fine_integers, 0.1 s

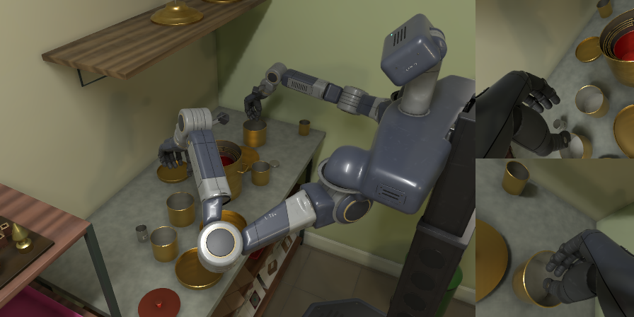R 706 -303 133, -10 0 -99, 99 -3 -10, 9, tips 15 35 125, 21 58 125, 4 59 125, -13 59 122, -28 61 109. L 539 268 289, 0 0 -100, -97 24 0, 43, tips 15 -18 124, 21 -75 125, 4 -76 125, -12 -76 122, -28 -78 110. Base. Camera -154 879 970, 51 -63 -58, -78 -62 -1
70603,-30265,13328,-21942,-21389,1085,869,1515,3484,12461,2106,5833,12515,405,5873,12499,-1257,5899,12185,-2783,6114,10911,53906,26784,28896,-19323,24765,-25,4293,1498,-1766,12407,2113,-7522,12499,386,-7597,12527,-1239,-7626,12163,-2772,-7840,10959,0,0,0

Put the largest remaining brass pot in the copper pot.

70888,-31075,12930,-22043,-21298,1010,857,1530,3494,12482,2102,5898,12556,407,5944,12515,-1259,5893,12187,-2778,6110,10913,53887,26794,28904,-19324,24767,-30,4336,1484,-1738,12410,2111,-7541,12502,387,-7615,12532,-1242,-7666,12160,-2777,-7873,10961,0,-3,0
